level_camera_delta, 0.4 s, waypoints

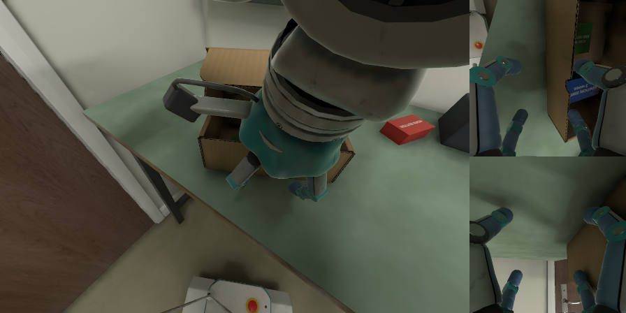R 111 215 377, -66 75 7, -60 -47 -64, 100, tips 0 -56 123, 57 0 123, 0 57 123, -56 0 123. L 48 169 148, 2 91 42, -60 -32 74, 78, tips 0 46 123, 46 0 123, 0 -45 123, -46 0 123. Base. Head 8 48. Camera 1061, 0 74 67, 100 0 0

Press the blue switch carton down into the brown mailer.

R500500500500500500501t500500500i500500500m500500500r500500500 L520531530498500500501t500500500i501500500m500500500r499500500 B500500500 E500500
